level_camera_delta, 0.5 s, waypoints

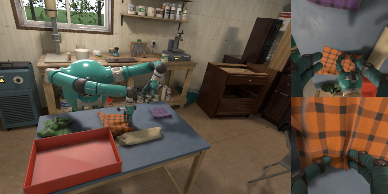R -47 671 893, -2 100 2, -37 -2 93, 33, tips 0 -25 145, 12 24 146, -12 25 147. L 61 525 993, -33 93 -16, 42 0 -91, 67, tips 0 43 146, 12 -41 147, -12 -41 147. Base. Camera 689, 5 46 89, 99 -11 0

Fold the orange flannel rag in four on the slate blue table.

R498503504500500500507t500494501i500505500m500504500 L501500499500500500501t500500500i500500500m500500500 B500500500
